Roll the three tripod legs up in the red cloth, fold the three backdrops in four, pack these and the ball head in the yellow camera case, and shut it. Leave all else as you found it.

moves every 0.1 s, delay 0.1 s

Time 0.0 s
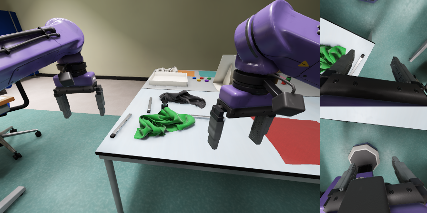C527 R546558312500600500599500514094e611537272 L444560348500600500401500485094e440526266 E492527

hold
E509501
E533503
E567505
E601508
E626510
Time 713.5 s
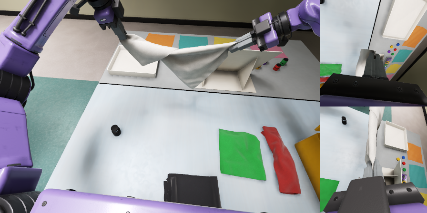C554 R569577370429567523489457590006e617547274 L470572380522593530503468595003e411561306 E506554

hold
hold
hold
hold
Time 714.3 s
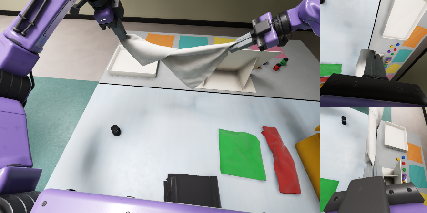C554 R569577370429567523489457590006e617547274 L470572380522593530503468595003e411561306 E506554

hold
hold
hold
hold
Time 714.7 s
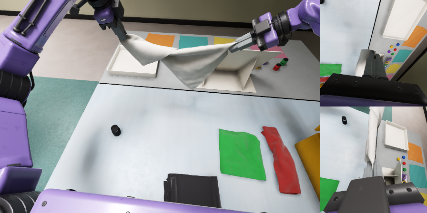C554 R569577370429567523489457590006e617547274 L470572380522593530503468595003e411561306 E506554

hold
hold
hold
hold
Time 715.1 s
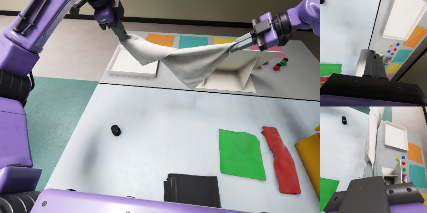C554 R569577370429567523489457590006e617547274 L470572380522593530503468595003e411561306 E506554

hold
hold
hold
hold
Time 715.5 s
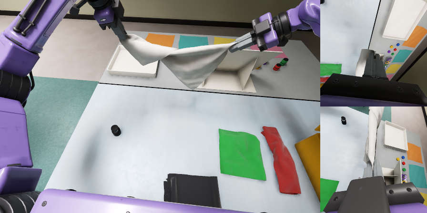C554 R569577370429566524489457590006e617547274 L470572380522593530503468595003e411561306 E506554

hold
hold
hold
hold
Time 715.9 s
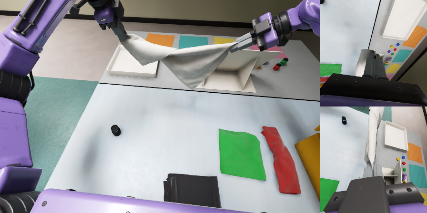C554 R569577370429567523489457590006e617547274 L470572380522593530503468595003e411561306 E506554

hold
hold
hold
hold
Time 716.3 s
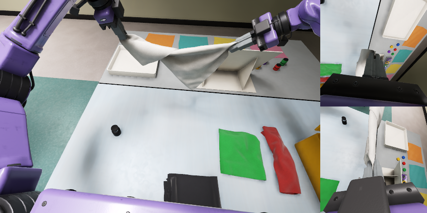C554 R568577370429567523489457590006e617547274 L470572380522593530503468595003e411561306 E506554

hold
hold
hold
hold
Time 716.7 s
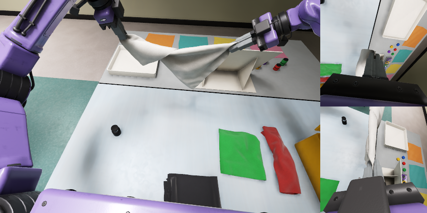C554 R569577370429567523489457590006e617547274 L470572380522593530503468595003e411561306 E506554

hold
hold
hold
hold
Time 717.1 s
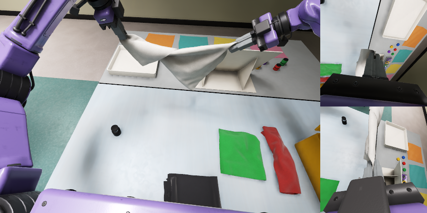C554 R569577370429567523489457590006e617547274 L470572380522593530503468595003e411561306 E506554

hold
R500500500
R500503499 L500503499
R500507499 L500507499499500500500e500508501
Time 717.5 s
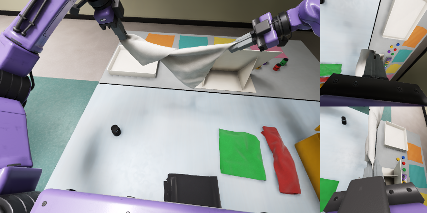C554 R569577370429566523489457590006e617547274 L470572380522593530503468595003e411561306 E506554

R500515498 L500515498499500501500e498510501
R500522498501499499500 L500522498498500501500e497512501
R499529496e509512496 L500528496497500502500e494512499
R500533493502499499500 L500533493497501502500e492515498
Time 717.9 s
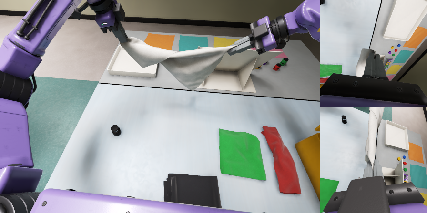C554 R568581369429567523489457589006e618549274 L470576380521593530503469595003e411563306 E506554

R499535491 L500534491496501503500
R499534489502499500500 L500533489496500503500
R499532488502498499500 L500532488496500503500
R499530487503498499500 L500530486497500502500
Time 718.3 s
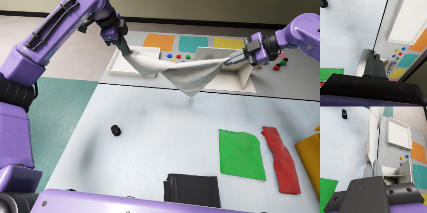C554 R568592367430567524487455589006e622553271 L470587377519595526505473596003e408568306 E506554

R499529484504498499500 L499530484497500502500
R498528481504498499500 L499528481497500502500e489513494
R498527477505498499500 L498527478496500502500
R498526475505498499500 L498526475496500502500
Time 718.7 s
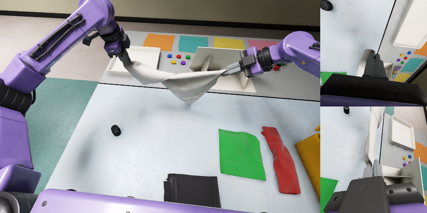C554 R568602362430567525485452586006e626557267 L470596372516596523505476597003e405571304 E506554

R499525472505498499500 L498524472496500502500
R499524470504497499500 L498524470497500503500
R499522469504497499500 L498522469497500503500
R498521469504497499500e508508485 L498522469496500503500e487508490
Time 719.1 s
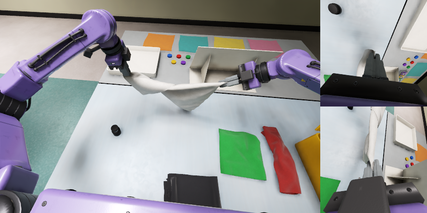C554 R567610354430566527483447583006e630560260 L469604364514597519505480598003e400574301 E506554

R498520469504497499500e512513474 L498520470496500502500
R498519470505498499500 L498520470496500502500
R499518470505499499500 L498518470496499502500
R499518469505499499500 L499518469496499502500
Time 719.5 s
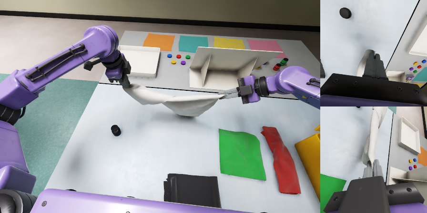C554 R566617344430565528479443580005e634564252 L469612354511598515506484599003e396576298 E506554

R499516469505498499500 L499517469496499502500
R498516468504498499500 L498517469496499502500
R498515468505499499500 L498516469496499503500e492505492
R498515467505499499500 L498515467496498503500
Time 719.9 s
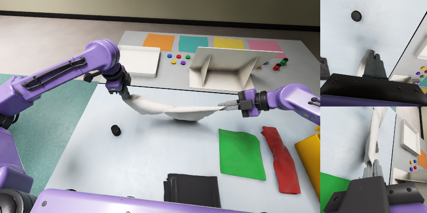C554 R566622335430565531478440577006e637569242 L468617346509599512505487599003e393577295 E506554

R498515466504498498500 L499514466496499503500
R498513467504498499500 L499514466496499502500
R498513466504498499500 L499513466496499502500
R498512466504498499500 L499512466496499502500
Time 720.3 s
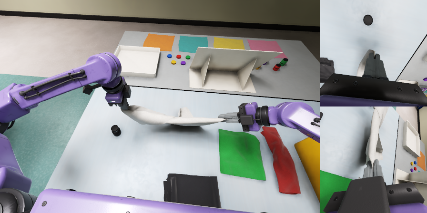C554 R566627325431564534476436573006e638575231 L468622335506599508504492600003e390578292 E506554

R498510468504498499500 L499510468497499502500
R498508471504499499500 L499508471497499502500e496501495
R498506477503499499500 L499507477e496503495
R499504484 L499504484498499501500
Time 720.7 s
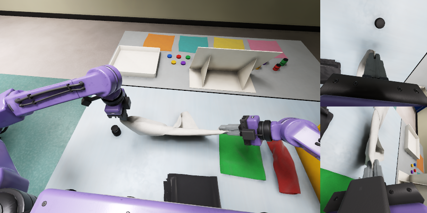C554 R565631313431563536474432569006e637581218 L467626323503600504502495600003e388578289 E506554

L500502491
R500501496
hold
hold
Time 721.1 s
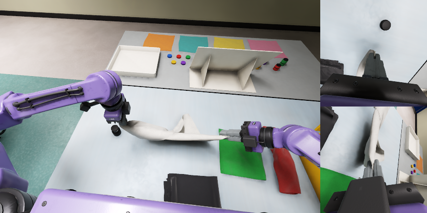C554 R565632309431563536473431568006e636583213 L467627319503600503502497600003e387578289 E506554

hold
hold
hold
hold
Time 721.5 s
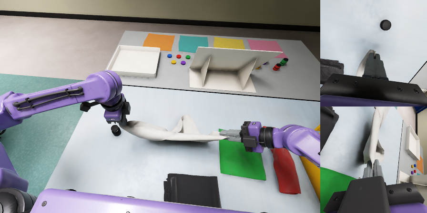C554 R565632309431563536473432568006e636583213 L467627319502600503502497600003e387578289 E506554

hold
hold
hold
hold
